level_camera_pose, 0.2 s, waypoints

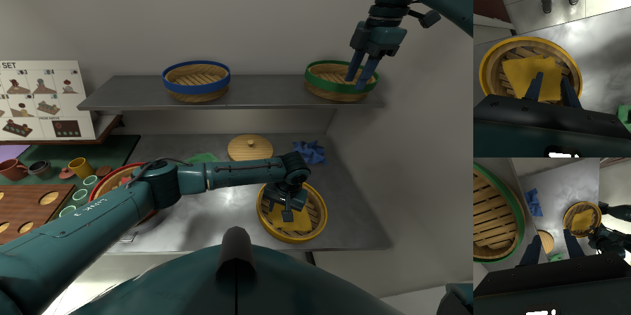R 316 191 473, 0 100 0, 1 0 -100, 45. L 134 521 269, 0 100 0, -91 0 41, 36. Base. Head 0 46. Camera 611, 0 72 70, 100 0 0
R579548368500600500501500400045 L534630317500600500409500541036 B500500500 E500500

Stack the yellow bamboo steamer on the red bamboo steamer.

R579548368500600500503500400045 L528630320500600500404500528036 B499500500 E501500
